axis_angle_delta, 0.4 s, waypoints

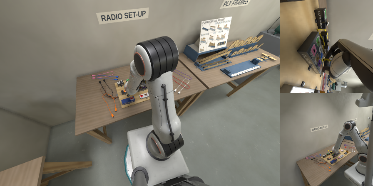R 588 -87 44, 11 -78 -61, 99 5 11, 0, tips 24 55 154, 27 77 156, 9 63 90, -14 61 80, -31 59 73. Base. Camera 12 139 714, 57 -15 -81, -25 -97 0

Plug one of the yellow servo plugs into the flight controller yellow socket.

position: 0.0 0.0 -0.3; rotation: 0.96 -0.23 0.18 3.1; thumb: 0.4 2.2 -1.3; index: 0.3 -2.0 -1.3; middle: 0.0 0.0 0.0; ring: 0.0 -0.1 0.0; little: 0.0 0.0 -0.1
base: 0.0 0.0 0.0
